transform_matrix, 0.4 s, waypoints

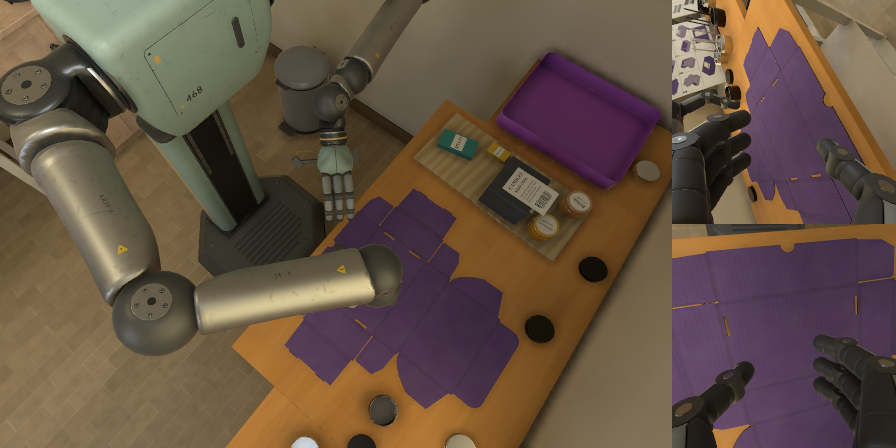R 545 -46 108, -13 19 -97, 4 98 19, 56, tips 0 -38 145, 23 36 146, 0 36 146, -23 36 146. L 388 38 121, 57 -54 -62, -45 43 -78, 63, tips 0 41 145, 23 -39 147, 0 -39 147, -23 -39 147. Base. Camera 618 -241 957, -24 28 -93, 75 66 0
right matrix: -0.991 0.038 -0.129 0.545 0.013 0.982 0.188 -0.046 0.134 0.185 -0.974 0.108; gripper: 0.056; thumb: 0.000 -0.038 0.145; index: 0.023 0.036 0.146; middle: 0.000 0.036 0.146; ring: -0.023 0.036 0.146
left matrix: -0.688 -0.452 0.568 0.388 -0.726 0.425 -0.541 0.038 0.003 -0.784 -0.621 0.121; gripper: 0.063; thumb: 0.000 0.041 0.145; index: 0.023 -0.039 0.147; middle: 0.000 -0.039 0.147; ring: -0.023 -0.039 0.147
base: 0.000 0.000 0.000

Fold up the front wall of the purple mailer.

right matrix: -1.000 -0.016 0.001 0.581 -0.016 1.000 0.014 -0.050 -0.001 0.014 -1.000 0.128; gripper: 0.055
left matrix: -0.688 -0.452 0.568 0.388 -0.726 0.426 -0.541 0.038 0.003 -0.784 -0.621 0.121
